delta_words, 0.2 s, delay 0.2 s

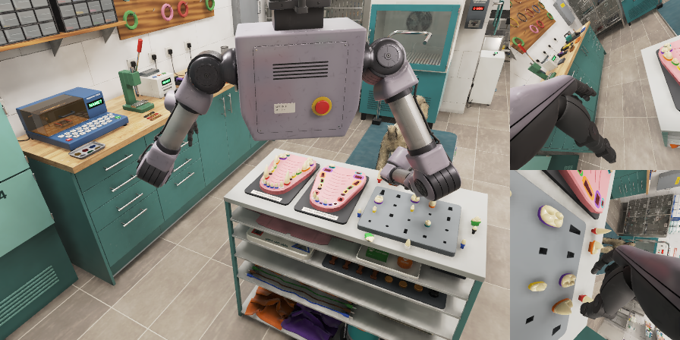R 596 806 1173, 71 70 -1, -20 22 95, 39, tips 15 10 124, 24 83 126, 5 43 74, -11 40 66, -27 38 59. L -295 625 1314, 0 100 0, 1 0 -100, 96, tips 15 12 123, 26 -105 124, 5 -106 125, -16 -106 122, -40 -102 103. Base. Camera 922, -3 52 85, 100 5 0

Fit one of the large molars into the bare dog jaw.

R right 12 down 13 away 3 tipaway 10 cw 21 tipleft 19 open 1t500500500i500500500m500500500r500500500l500500500 L right 0 tipaway 0 B500500500
